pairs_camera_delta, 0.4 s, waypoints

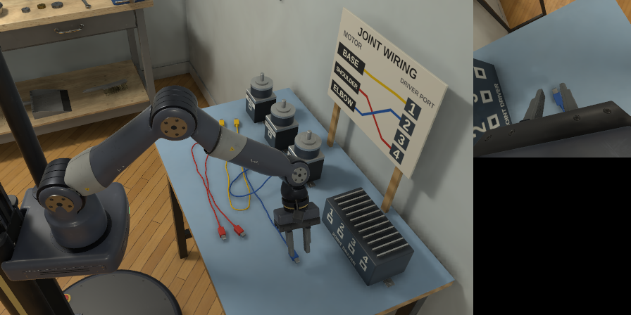R 166 245 1166, 11 95 31, -97 17 -19, 33. Base. Camera 1040, 1 -72 -69

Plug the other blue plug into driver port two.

position x=-11 y=+3 z=+33 rotation rx=-0.2 ry=-4.8 rz=-4.9
